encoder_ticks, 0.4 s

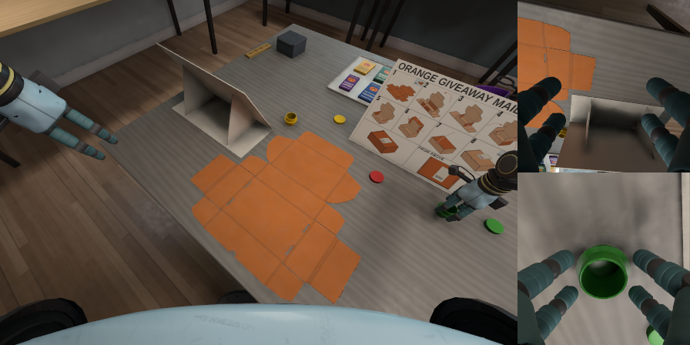R joints 53 77 -82 66 96 -60 41, 395 -586 40, 0 0 -100, 57 -82 0, 49, tips 19 -32 131, 19 32 131, -19 31 131, -19 -32 131. L joints 51 87 -32 123 97 -92 -84, 413 333 338, 22 -13 -97, 50 87 0, 71, tips 19 44 131, 19 -44 131, -19 -44 131, -19 44 131. Torso joints 741. Base. Head 0 57. Camera 126 2 658, 54 0 -84, 0 -100 0
2645,2930,1110,2794,3135,1364,2515,49,19,-32,131,19,32,131,-19,31,131,-19,-32,131,2630,3034,1684,3446,3152,999,1094,71,19,44,131,19,-44,131,-19,-44,131,-19,44,131,741,0,0,2048,2047,2696

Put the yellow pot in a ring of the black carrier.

2643,2931,1110,2795,3136,1369,2515,40,19,-27,131,19,27,131,-19,27,132,-19,-27,131,2630,3033,1684,3446,3152,999,1094,59,19,35,131,19,-35,131,-19,-36,131,-19,35,131,741,0,0,2048,2046,2696
